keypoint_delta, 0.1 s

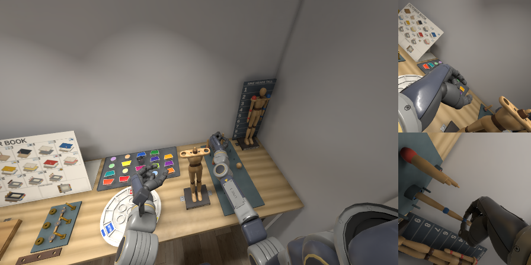R 129 576 585, 59 1 81, -81 -5 59, 1, tips 18 34 106, 18 57 108, 7 44 67, -10 42 60, -21 41 54. L -133 449 293, 44 34 83, 88 0 -47, 17, tips 15 -24 124, 15 -69 126, 6 -43 75, -10 -40 66, -22 -39 60. Base. Camera 1526, 0 69 73, 100 0 0

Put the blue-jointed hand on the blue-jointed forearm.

R500503500496499503503499497t500501500i501497499m500500500r500501499l500500500 L500500500504500498496500502t500500500i500500500m500500500r500500500l500500500 B500500500
